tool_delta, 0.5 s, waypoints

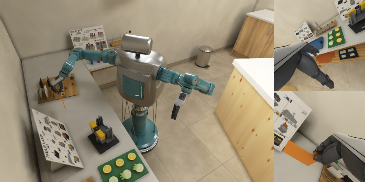R -569 902 1006, -6 100 -7, -89 -8 -44, 0, tips 15 37 124, 25 50 126, 6 52 125. L 273 827 761, 0 100 0, 50 0 87, 96, tips 15 12 123, 21 -106 124, 4 -106 125. Base. Camera 1129, 2 66 75, 100 -3 0

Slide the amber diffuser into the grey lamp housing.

R664424457501503491500t502514495i497492497m499494497 L500500500 B500500500
